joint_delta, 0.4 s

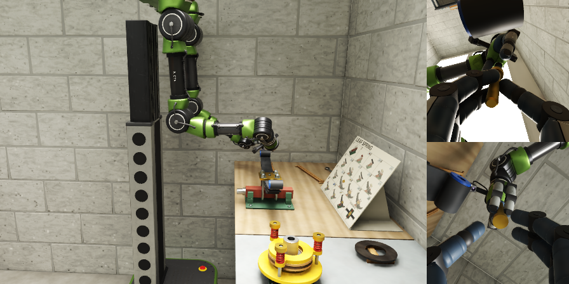R joints 10 -4 97 50 -78 -130, 459 -69 1081, -7 98 -18, -65 9 75, 30, tips 0 -24 146, 12 23 146, -12 23 147. L joints -3 -4 69 131 -63 129, 457 -10 1074, 2 -99 17, 95 7 31, 0, tips 0 9 144, 12 -7 146, -12 -7 146. Torso joints 830. Base. Camera 307 -1636 1435, -5 97 -23, 100 6 1

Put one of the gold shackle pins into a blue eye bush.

R476496500497521512499t500500499i500500500m500500500 Lt500494497i500504499m500504498 B500500500
